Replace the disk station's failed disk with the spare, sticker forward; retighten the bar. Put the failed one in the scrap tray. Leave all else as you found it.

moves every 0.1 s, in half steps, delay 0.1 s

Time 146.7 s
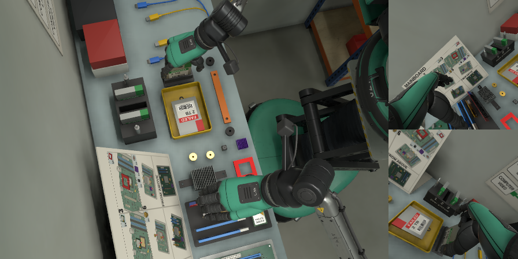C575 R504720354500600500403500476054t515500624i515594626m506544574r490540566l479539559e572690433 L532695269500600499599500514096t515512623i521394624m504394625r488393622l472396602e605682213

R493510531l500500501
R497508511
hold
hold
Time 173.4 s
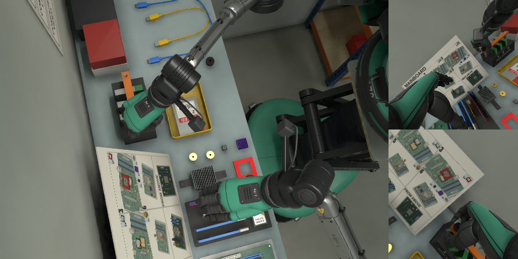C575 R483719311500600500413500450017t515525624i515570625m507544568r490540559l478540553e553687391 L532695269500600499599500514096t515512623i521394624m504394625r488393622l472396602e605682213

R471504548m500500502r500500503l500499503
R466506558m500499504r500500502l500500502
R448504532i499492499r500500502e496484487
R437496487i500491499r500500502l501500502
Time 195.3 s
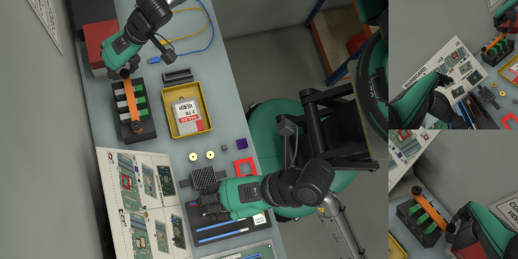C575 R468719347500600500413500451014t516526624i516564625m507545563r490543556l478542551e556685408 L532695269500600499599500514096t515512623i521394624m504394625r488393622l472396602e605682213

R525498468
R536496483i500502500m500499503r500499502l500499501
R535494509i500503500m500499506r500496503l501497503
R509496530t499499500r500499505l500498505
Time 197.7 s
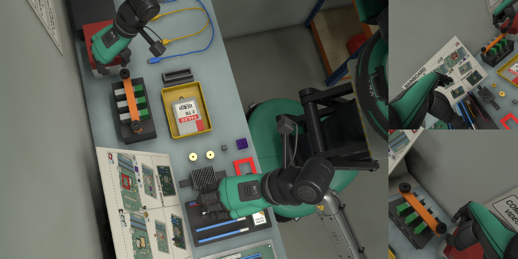C575 R463719348500600500413500451017t512524624i515569625m506544574r490541566l479539560e555684405 L532695269500600499599500514096t515512623i521394624m504394625r488393622l472396602e605682213

R529502446t506501501
R548500472t510506500
R559494514t509510500
R529496544t502503500
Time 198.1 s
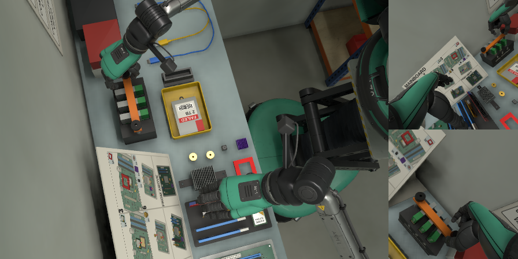C575 R470720341500600500413500451020t514522625i515570625m506544574r490541566l479539560e555684406 L532695270500600499599500514096t515512623i521394624m504394625r488393622l472396602e605682213

R492500548t499500500
R475504550
R469506555
R452502528i499492499
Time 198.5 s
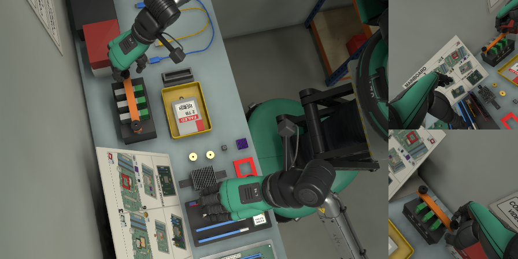C575 R471719350499600500413500450021t516524624i515577626m506544574r490541566l479539560e558685413 L532695269500600500599500514096t515512623i521394624m504394625r488393622l472396602e605682213

R440496485i500493500
R469494458i500498500
R512500451
R529502449e500502500
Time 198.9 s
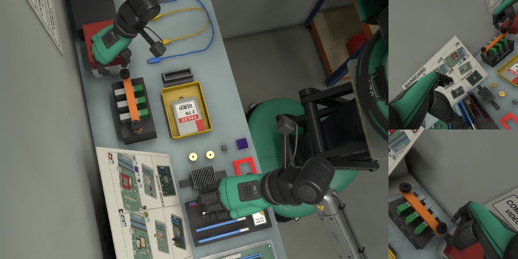C575 R463719348500600500413500451018t513523624i515569625m506544574r490541566l479539560e555684404 L532695269500600499599500514096t515512623i521394624m504394625r488393622l472396602e605682213

R531502445i500501500e499500496
R546498474t510507500
R559494514t508510499
R531496545t502503500
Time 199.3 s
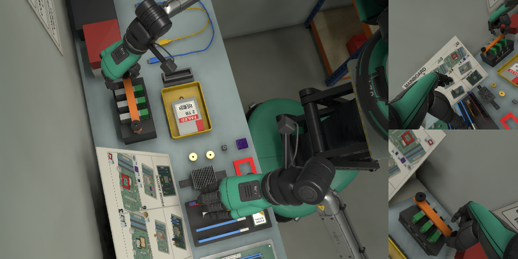C575 R471720341500600501413500451019t516523624i515570625m506544574r490541566l479539560e557685410 L532695269500600499599500514096t515512623i521394624m504394625r488393622l472396602e605682213

R492500548t499500500
R475504550
R471506554i498498500
R452502528t499499500i498492499
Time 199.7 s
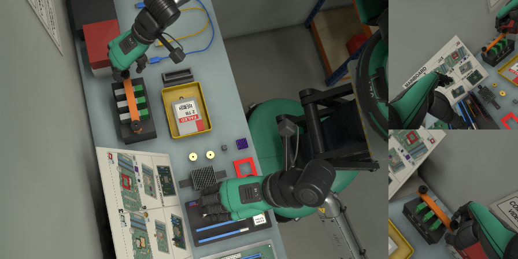C575 R471719349499600500413499450021t516524624i516578626m506544574r490541566l479539560e558685413 L532695269500600500599500514096t515512623i521394624m504394625r488393622l472396602e605682213

R438496486i499491499
R469494458i500498499
R512500451i501500500
R529502449
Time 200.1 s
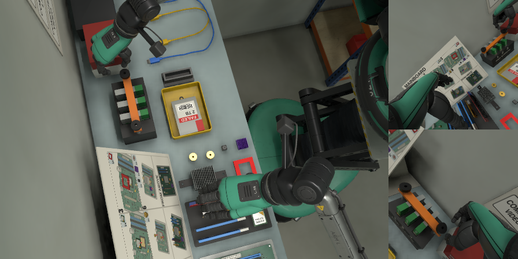C575 R463719348500600500413500451018t512523624i515569625m506544574r490541566l479539560e555684405 L532695269500600499599500514096t515512623i521394624m504394625r488393622l472396602e605682213

R530502447t506502500e499500493
R546498474t510507500e510502529
R559494514t508510500
R532498544t502503500
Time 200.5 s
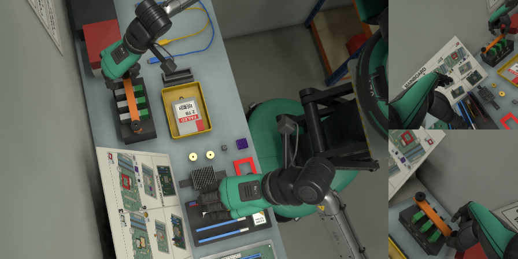C575 R471719342500600500413500451018t515523624i516570625m506544574r490541566l479539560e557685410 L532695269500600499599500514096t515512623i521394624m504394625r488393622l472396602e605682213

R492500548t499500500
R474502551
R469506555
R452504528t499499500i498492499
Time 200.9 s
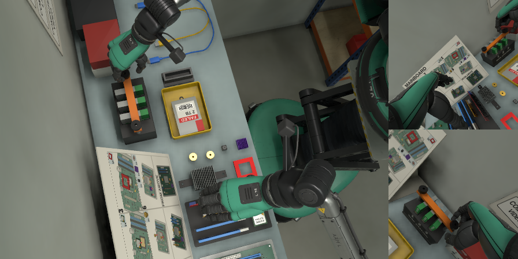C575 R471719349499600500413499450021t516525624i516577626m506544574r490541566l479539560e558685413 L532695269500600500599500514096t515512623i521394624m504394625r488393622l472396602e605682213

R440496485i499492499
R469492458i500498500
R512500451
R529504449i500501500
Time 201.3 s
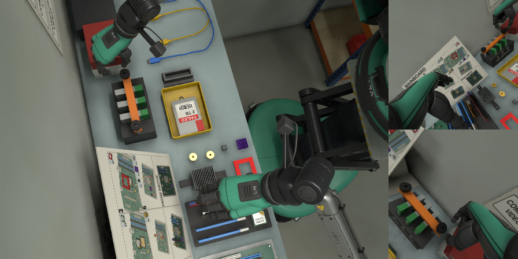C575 R463719348500600500413500451018t512523624i515569625m506544574r490541566l479539560e555684405 L532695269500600499599500514096t515512623i521394624m504394625r488393622l472396602e605682213

R530502447t506501501
R548498472t511507500e509502527
R559496514t509510500
R532498544t502503500
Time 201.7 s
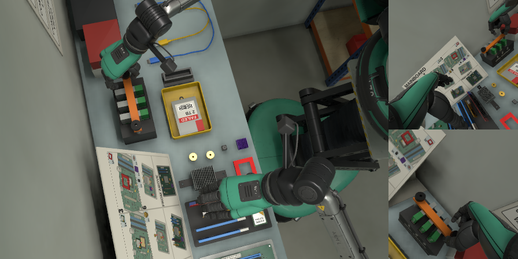C575 R471719341500600500413500451019t516523625i515570625m506544574r490541566l479539560e557685410 L532695269500600499599500514096t515512623i521394624m504394625r488393622l472396602e605682213

R491502549t499500500
R474502551t498499500
R475506558t498499500
R488506546i499492499
